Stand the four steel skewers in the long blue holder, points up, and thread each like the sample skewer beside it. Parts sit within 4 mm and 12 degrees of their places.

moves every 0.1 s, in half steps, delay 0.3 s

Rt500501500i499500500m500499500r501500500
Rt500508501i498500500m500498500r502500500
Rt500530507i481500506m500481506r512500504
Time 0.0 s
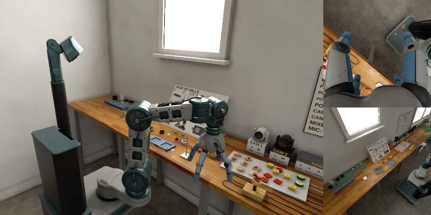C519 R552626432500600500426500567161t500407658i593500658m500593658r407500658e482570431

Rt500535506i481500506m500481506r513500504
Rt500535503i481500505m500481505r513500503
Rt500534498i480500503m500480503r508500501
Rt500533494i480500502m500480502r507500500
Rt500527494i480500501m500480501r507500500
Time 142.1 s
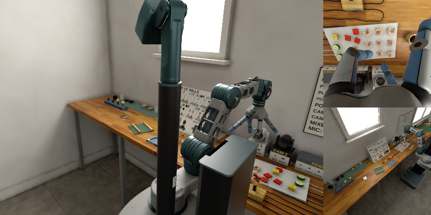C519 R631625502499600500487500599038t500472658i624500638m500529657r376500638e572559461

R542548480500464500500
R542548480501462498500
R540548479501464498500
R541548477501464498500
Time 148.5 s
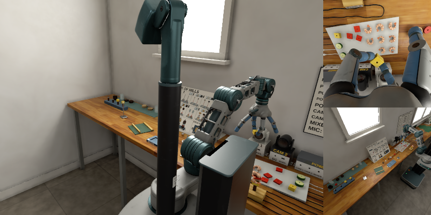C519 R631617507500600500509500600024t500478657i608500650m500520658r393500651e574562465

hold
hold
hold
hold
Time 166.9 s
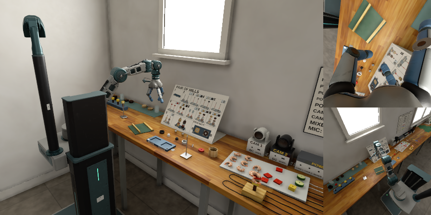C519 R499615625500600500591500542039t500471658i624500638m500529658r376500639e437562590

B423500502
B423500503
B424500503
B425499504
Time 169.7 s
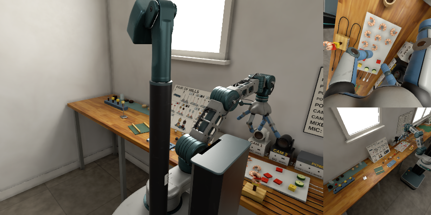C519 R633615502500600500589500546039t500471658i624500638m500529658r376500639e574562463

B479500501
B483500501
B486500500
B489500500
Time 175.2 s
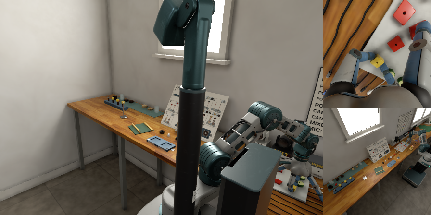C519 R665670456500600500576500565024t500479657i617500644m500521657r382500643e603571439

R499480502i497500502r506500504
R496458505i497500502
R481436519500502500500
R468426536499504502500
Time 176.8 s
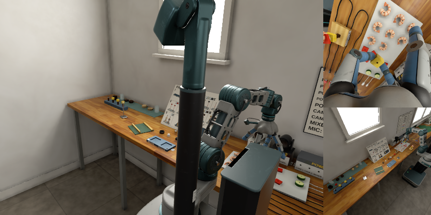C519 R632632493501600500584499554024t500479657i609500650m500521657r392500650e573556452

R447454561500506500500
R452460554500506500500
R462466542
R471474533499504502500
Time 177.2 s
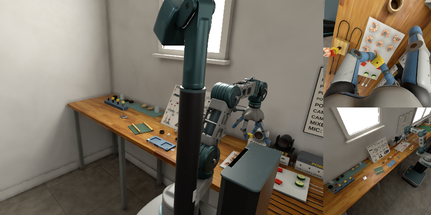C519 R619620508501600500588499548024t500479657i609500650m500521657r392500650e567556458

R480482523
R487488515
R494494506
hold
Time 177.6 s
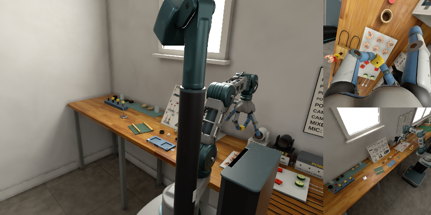C519 R613615514500600500589500546024t500479657i609500650m500521657r392500650e564557462

hold
R500500500
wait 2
B503500500
B507500500
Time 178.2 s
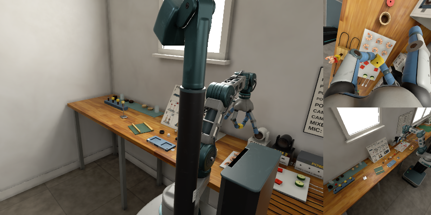C519 R613614515500600500589500546024t500479657i609500650m500521657r392500650e564557462

B510500500
B513500500
B517500499
B521500499
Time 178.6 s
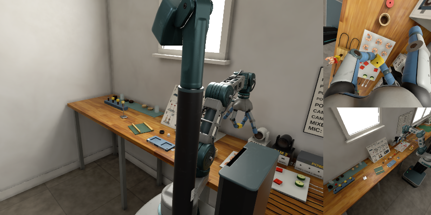C519 R611614517500600500589500546024t500479657i609500650m500521657r392500650e562557464

B524500499
B527500499
B531500498
B534500498
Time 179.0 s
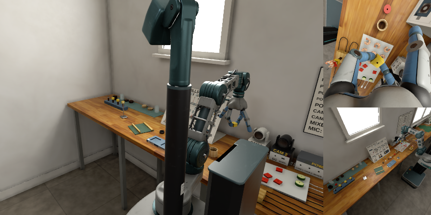C519 R604614522500600500589500546024t500479657i609500650m500521657r392500650e556557470

B537500498
B540500499
B543500498
B546500498
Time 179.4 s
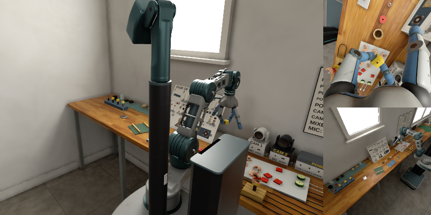C519 R593614533500600500589500545024t500479657i609500650m500521657r392500650e545557479

B548500498
B551500498
B554500498
B556500498
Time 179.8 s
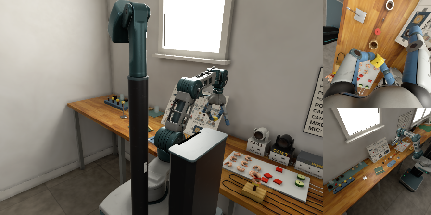C519 R578614546500600500589500545024t500479657i609500650m500521657r392500650e531557492

B558500498
B561500497
B563500497
B565500497
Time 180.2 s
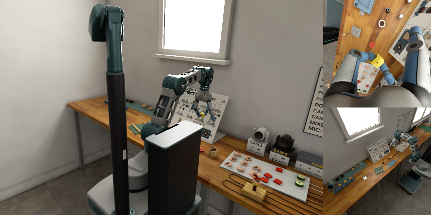C519 R560614562500600500590500545024t500479657i609500650m500521657r392500650e513557508

B567500497
B568500497
B570500497
B571500497
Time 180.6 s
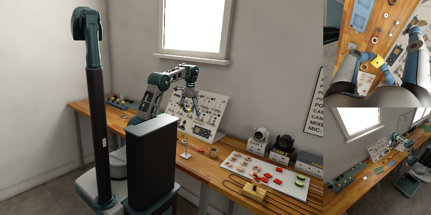C519 R540614581500600500590500544024t500479657i609500650m500521657r392500650e493557527

B572500497
B573500497
B575500497
B576499497
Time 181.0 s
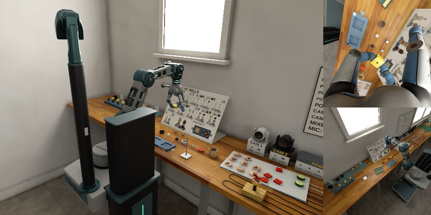C519 R521614599500600500590500543024t500479657i609500650m500521657r392500650e471557548

B576499497
B576500498
B576500499
B576500498
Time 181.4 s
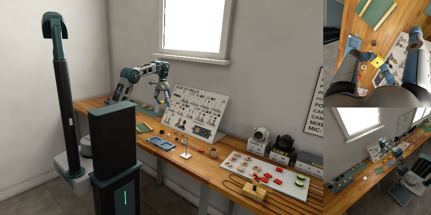C519 R499614621500600500591500542024t500479657i609500650m500521657r392500650e448557570

B576500497
B576500497
B576500496
B576499497
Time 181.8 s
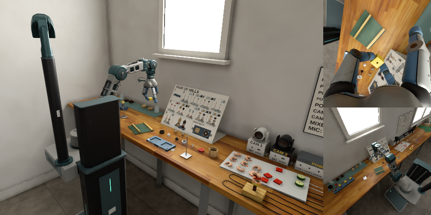C519 R472614646500600500591500542024t500479657i609500650m500521657r392500650e424557593

B575499497
B574500498
B573500499
B572500498
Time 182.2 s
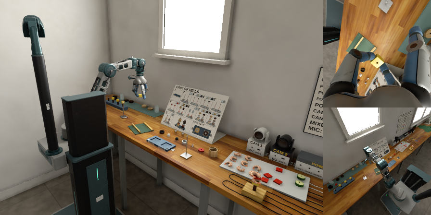C519 R450614668500600500591500541024t500479657i609500650m500521657r392500650e401557616

B570500497
B569500497
B567500497
B565500497
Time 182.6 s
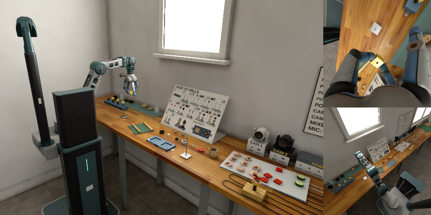C519 R431614688500600500592500540024t500479657i609500650m500521657r392500650e379557638

B564500497
B562500497
B559500498
B557500498
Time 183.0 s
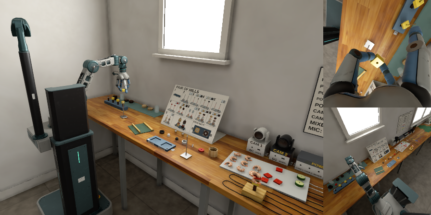C519 R410614710500600500592500539024t500479657i609500650m500521657r392500650e360557658

B555500498
B552500498
B549500498
B547499498
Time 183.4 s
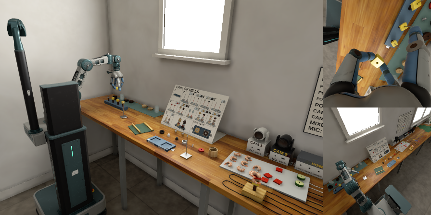C519 R395614725500600500592500539024t500479657i609500650m500521657r392500650e343557676

B544499498
B541500500
B538500501
B535500499
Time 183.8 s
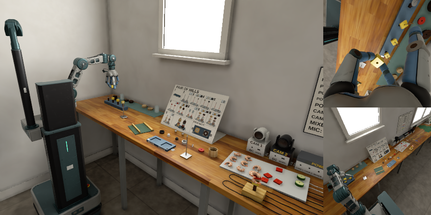C519 R382614739500600500593500538024t500479657i609500650m500521657r392500650e329557691

B532500498
Rt500503499i499500500m500493497r501500501 B529500499
B525500499
Ri498500501 B522500499
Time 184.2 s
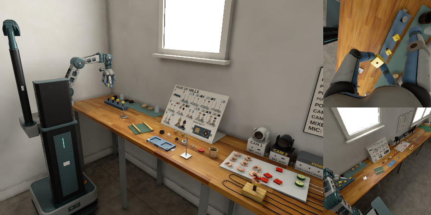C519 R370614751500600500593500538024t500479657i609500650m500521657r392500650e318557702

B519500499
B515500500
B511500500
B508500500
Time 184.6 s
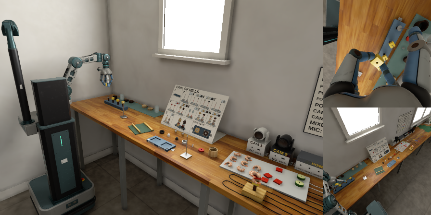C519 R365614757500600500593500538024t500478657i607500651m500521657r393500651e312557709

B505500500
hold
hold
hold
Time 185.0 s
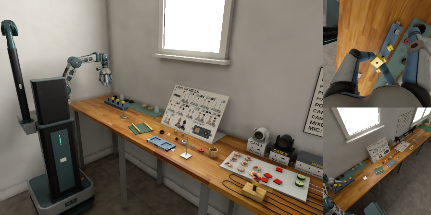C519 R362614760500600500593500538024t500478657i607500651m500521657r393500651e309557712

hold
R493510517500504500500
R487522536500508500500
R478534558500514500500
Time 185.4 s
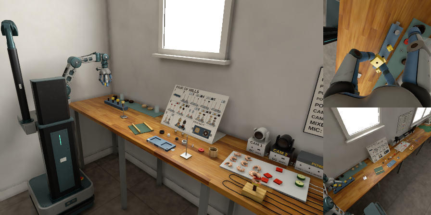C519 R362615760500600500593500537024t500478657i607500651m500521657r393500651e309557712

R472540571500518500500
R471542573503518499500
R475540568503518499500
R479532552500514500500
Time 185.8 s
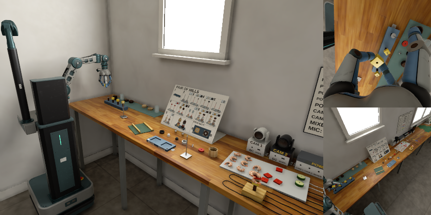C519 R358621770500600499596501529024t500478657i606500651m500521657r393500651e308560719

R486524539500510500500
R489516528502506501500
R492510518503504499500
R497504510
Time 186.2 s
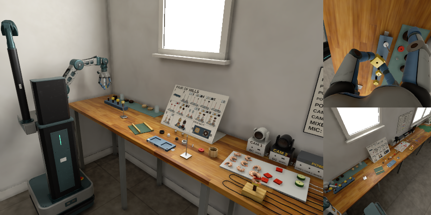C519 R354628782500600499598500519024t500478657i606500651m500521657r393500651e308565727

hold
R500500500500500500500
hold
hold
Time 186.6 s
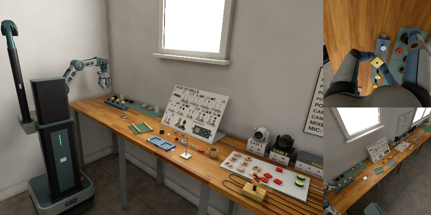C519 R353629784500600500599500517024t500478657i606500651m500521657r393500651e308566728

hold
R513504511
R526508523
R531516529
R524520522
R513520512
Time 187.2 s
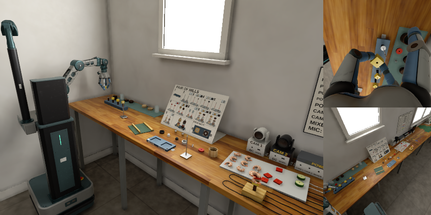C519 R354630786500600500599500517024t500478657i606500651m500521657r393500651e310569730

R505520504
R500532500
R498546499
R498564499
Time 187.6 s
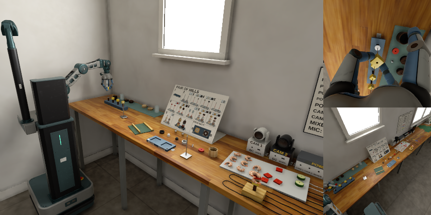C519 R359634790500600500599500517024t500478657i606500651m500521657r393500651e314575733

R500572500
R500568500
R500554500
R500536500
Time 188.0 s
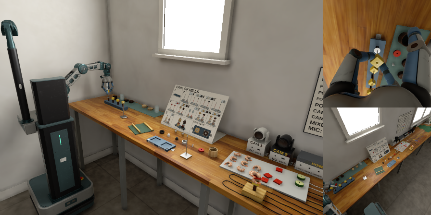C519 R359647790500600500599500517024t500478657i606500651m500521657r393500651e313575734

R500522500
R498512499
hold
hold
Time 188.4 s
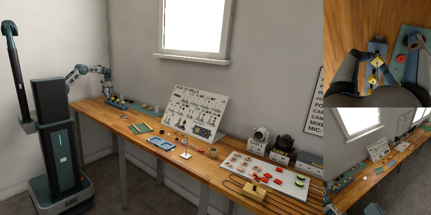C519 R359655790500600500599500517024t500478657i606500651m500521657r393500651e314577735

hold
Rt500503499m500495498r499500499
Rt500501500m500498500r499500500
Rt500499500m500501500r500500501
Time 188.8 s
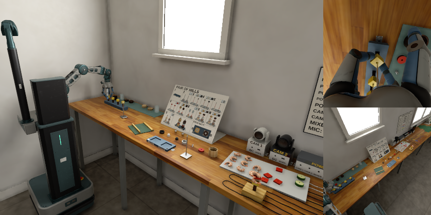C519 R358656790500600500599500517024t500478657i606500651m500521657r393500651e314576735

Rt500497500m500503500
Rt500495500m500505500
Rt500494500i508500494m500506500r492500494
R500500500t500496500i512500491r490500493
Ri514500490r492500494
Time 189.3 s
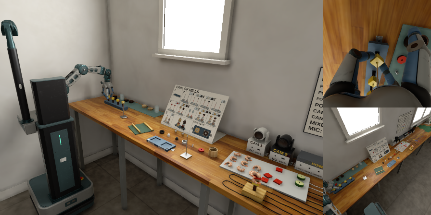C519 R358656790500600500599500517030t500475658i606500651m500524657r393500652e314576735

R500496500i510500492m500501500r495500496
R500480500i507500495r494500495
R499458496r492500493
R502432482499498502500
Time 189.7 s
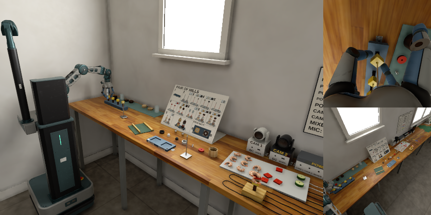C519 R358656790500600500599500517038t500471658i620500641m500529658r384500645e314576735

R505416464497494501500i501500499
R507414444497490501500
R507420431497488503500
R507424425497488503500
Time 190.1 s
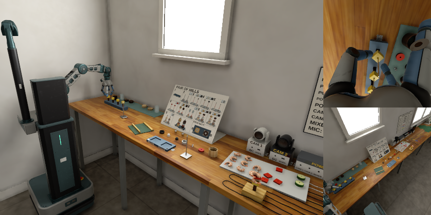C519 R359646787500600500598500518038t500471658i624500638m500529658r377500639e313572731

R508428427497488503500e499462451
R505444443497490503500e499474462
R504460459e501486477
R505470472497496501500e510492480
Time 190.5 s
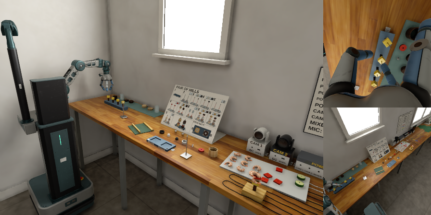C519 R360627772499600499596502527038t500471658i624500638m500529658r376500638e311563721

R505472477497496501500e530492463
R505474477497496501500e559500439
R505476472498496499500e558502436
R501480471498496499500e528500456
